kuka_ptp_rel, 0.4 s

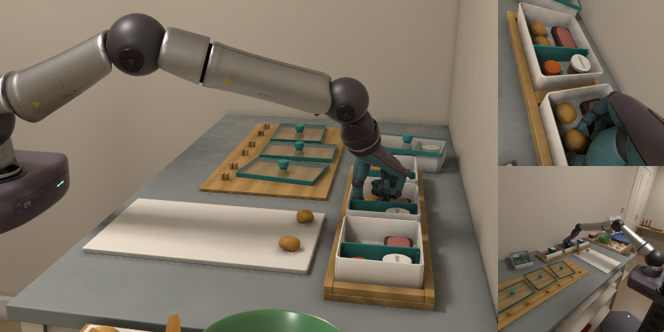R joints 5 66 27 43 0 51 -40, 755 143 884, -12 0 -99, 72 69 -9, 18, tips 15 23 124, 15 70 126, 6 43 71, -10 41 63, -21 40 58. Torso joints 630. Base. Camera 793 -1044 1322, -21 93 -30, 98 22 0

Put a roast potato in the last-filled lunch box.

PTP_REL {A1 -1.16, A2 -1.03, A3 -0.14, A4 -4.66, A5 -0.08, A6 5.41, A7 1.05}
GRIP(18.5)
SET_thumb({thumb_x -0.2, thumb_y -1.6, thumb_z 0.0})
SET_index({index_x 0.1, index_y 2.3, index_z 0.1})
SET_middle({middle_x 0.0, middle_y -0.3, middle_z 2.3})
SET_ring({ring_x 0.0, ring_y -0.1, ring_z 2.5})
SET_little({little_x 0.1, little_y -0.3, little_z 1.3})
